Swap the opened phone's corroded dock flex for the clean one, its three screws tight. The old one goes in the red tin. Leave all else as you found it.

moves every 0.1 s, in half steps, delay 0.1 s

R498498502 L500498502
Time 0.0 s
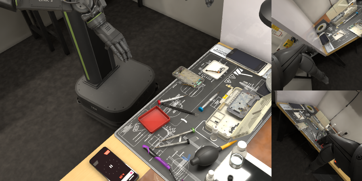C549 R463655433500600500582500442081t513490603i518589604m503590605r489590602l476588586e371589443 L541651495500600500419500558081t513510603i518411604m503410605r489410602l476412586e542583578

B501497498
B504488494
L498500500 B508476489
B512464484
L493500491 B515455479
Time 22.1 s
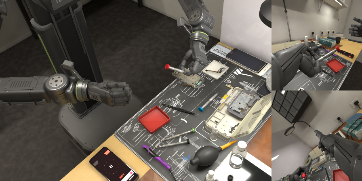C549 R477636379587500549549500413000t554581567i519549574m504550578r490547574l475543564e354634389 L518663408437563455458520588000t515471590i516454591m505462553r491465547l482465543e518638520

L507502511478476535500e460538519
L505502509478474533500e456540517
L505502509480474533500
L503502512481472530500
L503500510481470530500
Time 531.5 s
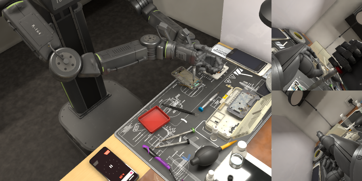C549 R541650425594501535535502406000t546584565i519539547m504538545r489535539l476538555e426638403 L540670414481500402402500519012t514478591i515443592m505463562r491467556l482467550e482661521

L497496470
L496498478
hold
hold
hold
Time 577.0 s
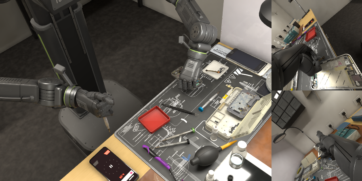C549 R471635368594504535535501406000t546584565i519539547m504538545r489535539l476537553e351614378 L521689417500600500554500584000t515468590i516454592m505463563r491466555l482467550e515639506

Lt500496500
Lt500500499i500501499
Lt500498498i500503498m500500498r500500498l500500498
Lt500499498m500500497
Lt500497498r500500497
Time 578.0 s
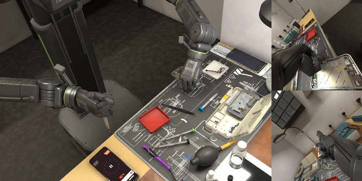C549 R471635368594504535535501406000t546584565i519539547m504538545r489535539l476537553e351614378 L521689417500600500554500584000t514467590i516456592m505463558r492466552l482467547e515639506

L498494502
L500494502
L500494502
L500494502
L500492502
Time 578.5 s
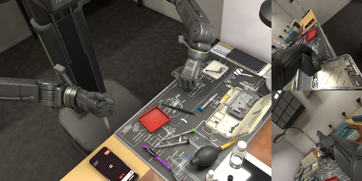C549 R471635368594504535535501406000t546584565i519539547m504538545r489535539l476537553e351614378 L521689417500600500554500584000t514467590i516457592m505463558r492465551l482466546e516639507

L500490502
hold
hold
hold
hold
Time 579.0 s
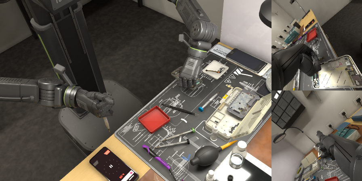C549 R471635368594504535535501406000t546584565i519539547m504538545r489535539l476537553e351614378 L521687417500600500554500584000t514467590i516457592m505463558r492465551l482466546e516639507

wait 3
L498492502
L498482502
L498472502
L500470502
L500478502
hold
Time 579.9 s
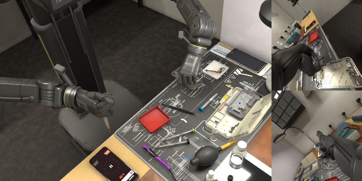C549 R471635368594504535535501406000t546584565i519539547m504538545r489535539l476537553e351614378 L521683417501600500554500584000t514467590i516457592m505463558r492465551l482466546e517638507

hold
Lt502497499i500503499
hold
hold
L498498502t500497498
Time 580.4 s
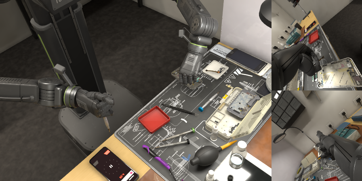C549 R471635368594504535535501406000t546584565i519539547m504538545r489535539l476537553e351614378 L521683417500600500554500584000t515467591i516457592m505463558r492465551l482466546e517638507

hold
hold
L486482485
L470468469498500502500
L450464447494500503500
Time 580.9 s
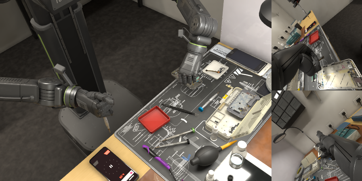C549 R471635368594504535535501406000t546584565i519539547m504538545r489535539l476537553e351614378 L520681416500600500554500584000t515467590i516457592m505463558r492465551l482466546e517637507

L434472433493500505500
L427482424493500505500
L424488420493500505500
L422494420491500505500
L422496420491498505500
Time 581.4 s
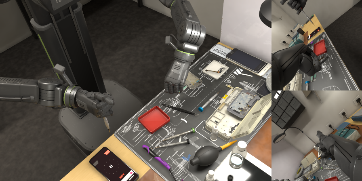C549 R471635367594504535535501406000t546584565i519539547m504538545r489535539l476537553e352614378 L505677399496600495554507584000t515467590i516457592m505463558r492465551l482466546e512639493

L422500420491498505500
L425504422492498503500
L432520431492500503500
L443536444492500503500
L466546466
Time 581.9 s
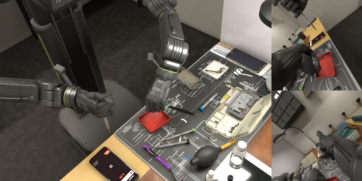C549 R471635367594504535535501406000t546584565i519539547m504538545r489535539l476537553e351614378 L490679384494599490553512584000t515467590i516457592m505463558r492465551l482466546e504639481

L484550486
L496544498
L498534502
L500518502
hold
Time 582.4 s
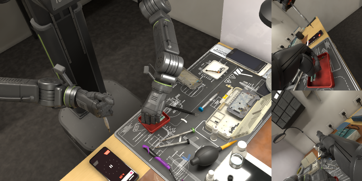C549 R471635368594504535535501406000t546584565i519539547m504538545r489535539l476537553e352614378 L487688380493599488553514584000t515467590i516457592m505463558r492465551l482466546e498641477

hold
L500500504
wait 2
Lt500498499i500502498
Lt500501500i500498499m500500502r500500501l500500501
Lt500505500i499493499r500501503l500501503
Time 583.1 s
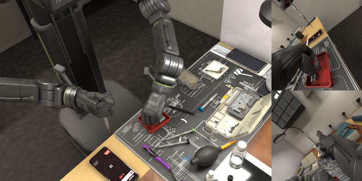C549 R471635367594504535535501406000t546584565i519539547m504538545r489535539l476537553e352614378 L487689380493599488553514584000t515467590i516456592m505463558r492465551l482466546e498641477

Lt500507500i499492500r500501504
Li499492500m500500502
Lt500503500i499495500
Li500498500m500500502l501500501
hold
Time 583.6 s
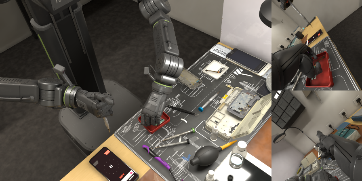C549 R471635367594504535535501406000t546584565i519539547m504538545r489535539l476537553e352614378 L487689380493599488553514584005t515473590i515447591m505463561r492466555l482467549e498641477

Li500501500m500500501
Lm500500501
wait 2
L500492502
L500486502
L500474502
L500464502
L498448502
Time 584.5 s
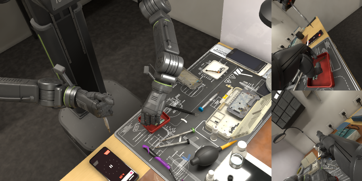C549 R471635367594504535535501406000t546584565i519539547m504538545r489535539l476537553e352614378 L487686380493599488553514584005t515473590i515447591m506463562r492466556l482467550e499641478

L498440502
L500452504
L500474504
hold
hold
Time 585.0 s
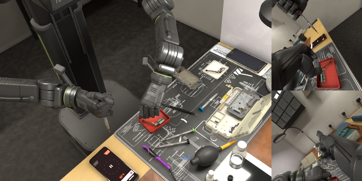C549 R471635368594504535535501406000t546584565i519539547m504538545r489535539l476537553e351614378 L487677380493599488553514584005t515473590i515447591m506463562r492466556l482467550e501639478

hold
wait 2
L523492524500494500500
L547488545502486500500
L567488561502474500500e542508566
L574492564504464502500
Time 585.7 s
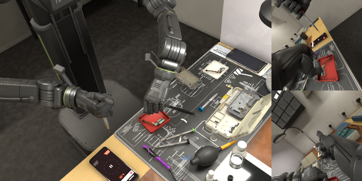C549 R471636367594504535535501406000t546584565i519539547m504538545r489535539l476537553e352614378 L492676384494599488549513586005t515473590i515447591m506463562r492466556l482467550e504640481

L571494558504458502500
L566498551504454502500
L559500544504454502500
L553504540504454502500
L550504536504454502500
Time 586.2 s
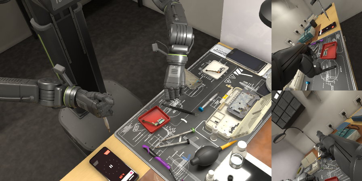C549 R471635368594504535535501406000t546584565i519539547m504538545r489535539l476537553e351614378 L506675395496599489519511597005t515473590i515447591m506463562r492466556l482467550e510642495

L548506535504452502500
L548504531504452500500
L546504529504452500500
L543504527504454500500
L541506527506454501500
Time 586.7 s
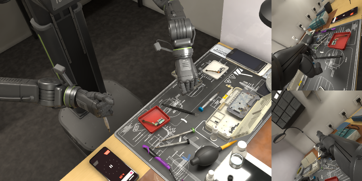C549 R471635368594504535535501406000t546584565i519539547m504538545r489535539l476537553e351614378 L517677402499600492484508598005t515473590i515447591m506463562r492466556l482467550e509645502

L541508527506454501500
L541508527506452499500
L543508527504452500500
L541508527504452500500
L541508527504454500500
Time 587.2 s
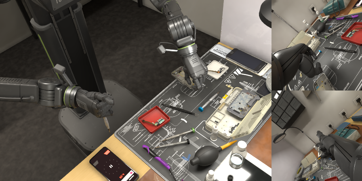C549 R471635368594504535535501406000t546584565i519539547m504538545r489535539l476537553e351614378 L526678408500600495451504587005t515473590i515447591m506463562r492466556l482467550e506647504

L541510527506454499500
L543512527506452501500
L543512525504454502500
L539514524504456500500
L533516522504462500500
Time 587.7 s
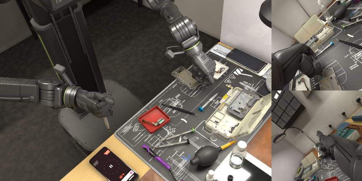C549 R471635368594504535535501406000t546584565i519539547m504538545r489535539l476537553e351614378 L535681413500600498424501565005t515473590i515447591m506463562r492466556l482467550e504649503

L524516517504470500500
L517516512504480500500
L511512507502488500500
hold
hold
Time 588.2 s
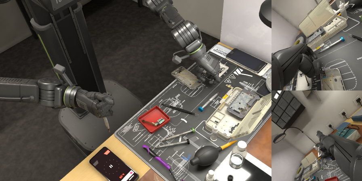C549 R471635368594504535535501406000t546584565i519539547m504538545r489535539l476537553e351614378 L540684416500600501414500551005t515473590i515447591m506463562r492466556l482467550e502650501

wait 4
Lt500496500i501504500
hold
Li501505500
Lt500497500i500505500
Li500504500
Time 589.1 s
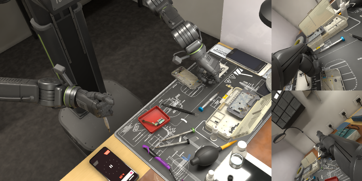C549 R471635368594504535535501406000t546584565i519539547m504538545r489535539l476537553e351614378 L540684416500600501414500550000t515470590i516451591m506463562r492466556l482467550e502650501

Lt500497500i500504500
Lt500497500i501504500
Lt500496500
Lt500496500i500502500
Lt500498499i500502499
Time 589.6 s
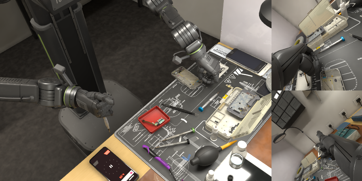C549 R471635368594504535535501406000t546584565i519539547m504538545r489535539l476537553e351614378 L540684416500600501414500550000t515466591i516457592m506463562r492466556l482467550e502650501

Lt500498498i500504498m500500498r500500498l500500498
Lm500500497
Lr500500497l500500498
Lt501497499m500500497l500500498
Lr500500498
Lr500499498l500499498
hold
Li501502498
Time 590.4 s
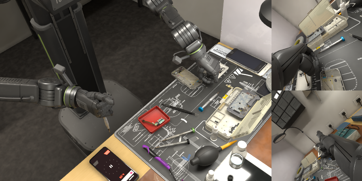C549 R471635368594504535535501406000t546584565i519539547m504538545r489535539l476537553e351614378 L540684416500600501414500550000t515466591i516458592m506463558r492466551l482466546e502650501

Lt500498498
hold
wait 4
L500500502500512500500t500499499i500501499
L500500502500524500500t500502500i500496500m500500502r500500502l500501502
L500500502500536500500t500506501i499491501m500500504r500501504l500501503
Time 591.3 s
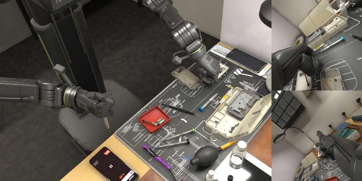C549 R471635368594504535535501406000t546584565i519539547m504538545r489535539l476537553e351614378 L540684416500600501414500552000t514467590i517457591m506463558r492466551l482466546e502650501

L502502502498542500500t500507501i499490501m500500504
L502502502498546500500i498493501r500500502l501501502
L502504502498546500500i499497500r500500501l500500501
L500504500500548500500t500501500i499500500l500500501
L500504500500548500500l500500501
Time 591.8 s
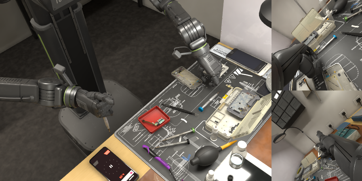C549 R471635368594504535535501406000t546584565i519539547m504538545r489535539l476537553e351614378 L540685416500600501434500575005t514473591i515447592m506463562r492466555l482467549e506648506

L500504502500548500500
L500506502498546500500
L502506502498546500500
L502508500498544500500
L502508500500540500500
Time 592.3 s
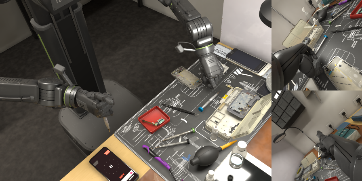C549 R471635368594504535535501406000t546584565i519539547m504538545r489535539l476537553e351614378 L540687415501600500464500593006t514474591i515448592m506463562r492467555l482467550e511644509

L500510500500534502500
L500512502500524502500
L500510502498516500500
L498508502498510500500
L498504502
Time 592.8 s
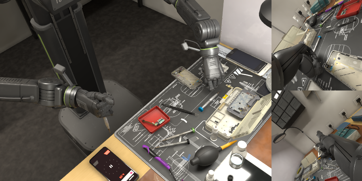C549 R471635368594504535535501406000t546584565i519539547m504538545r489535539l476537553e351614378 L541689415501600500486500599006t514474591i515448592m506463562r492467555l482467550e514642508

hold
hold
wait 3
L498502502
L498506502
L498506502
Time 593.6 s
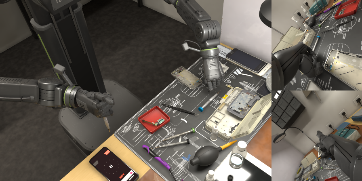C549 R471635368594504535535501406000t546584565i519539547m504538545r489535539l476537553e351614378 L541690415500600500488500599006t514474591i515448592m506463562r492467555l482467550e514642508

L500504502
L500502502
hold
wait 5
Lt500495500i501506500
hold
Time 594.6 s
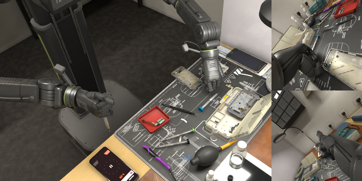C549 R471635368594504535535501406000t546584565i519539547m504538545r489535539l476537553e351614378 L541691415500600500488500599006t514474591i515448592m506463562r492467555l482467550e513642508

hold
Lt500497500i500506499
Lt500498500i500505499
Lt500497500
Lt500496500i500502500
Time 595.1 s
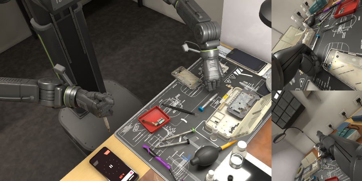C549 R471635368594504535535501406000t546584565i519539547m504538545r489535539l476537553e351614378 L541691415500600500488500599000t514468591i516456592m506463562r492467555l482467550e513642508

Lt500496500
Lt500499499i500502499
Lt501498498i501504498m500500499r500499499l500500498
Lt501498498m500500497r500500498
Lr500500497
Lt501496498i501504497m500500497l501499498
